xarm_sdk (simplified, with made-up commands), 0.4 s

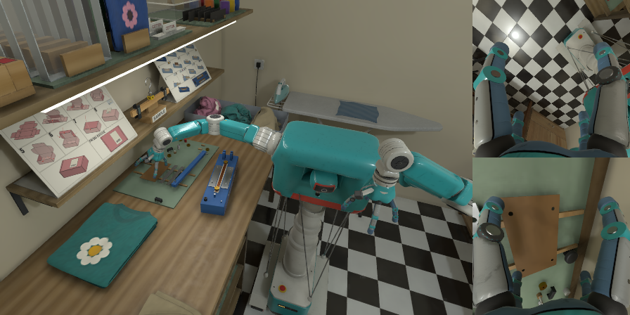R 133 -835 895, -1 -45 -90, -71 -62 32, 126, tips 0 -77 121, 77 0 121, 0 77 121, -77 0 121. L 399 131 1165, 1 0 -100, 0 -100 0, 126, tips 0 73 123, 73 0 123, 0 -73 123, -73 0 123. Base. Camera 1087 -90 1773, -78 -24 -58, -32 95 4
right.set_servo_cartesian([133.4, -835.2, 895.3, 160.3, -18.0, -42.4])
right.set_gripper_position(850)
right.move_thumb(0.0, -77.3, 120.9)
right.move_index(77.0, 0.0, 120.5)
right.move_middle(0.0, 76.5, 121.0)
right.move_ring(-77.1, 0.0, 120.7)
left.set_servo_cartesian([398.5, 131.4, 1164.5, -179.8, -0.4, 0.0])
left.set_gripper_position(850)
left.move_thumb(0.0, 72.7, 123.1)
left.move_index(72.8, 0.0, 123.1)
left.move_middle(0.0, -72.8, 123.1)
left.move_ring(-72.8, 0.0, 123.1)
base.move(0.0, 0.0, 0.0)

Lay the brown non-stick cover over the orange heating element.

right.set_servo_cartesian([136.0, -833.3, 875.7, 164.5, -14.6, -43.6])
right.move_thumb(0.0, -77.1, 120.9)
right.move_index(77.3, 0.0, 120.4)
right.move_middle(0.0, 76.9, 120.9)
right.move_ring(-76.8, 0.0, 120.6)
left.set_servo_cartesian([398.4, 131.3, 1164.5, -179.8, -0.4, 0.0])
base.move(0.1, 0.0, 0.0)
